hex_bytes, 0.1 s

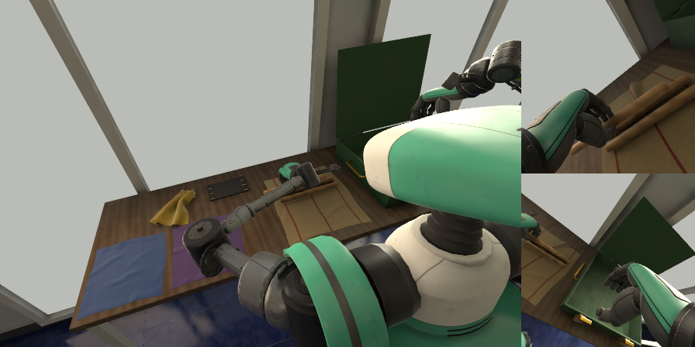R 436 374 619, 0 100 0, -29 0 96, 45, tips 15 17 124, 21 77 125, 4 77 125, -12 77 122, -28 80 110. L 74 625 688, -6 97 24, 24 25 -94, 15, tips 15 -31 124, 21 -61 126, 4 -61 125, -12 -59 122, -28 -58 109. Base. Camera 700, -5 63 77, 100 8 0

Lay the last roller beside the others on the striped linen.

8008008008008008008898008008008008008008008008008008008008008008008A187B81E800800800FEF800800800800800800800800800800800800800800800800800800
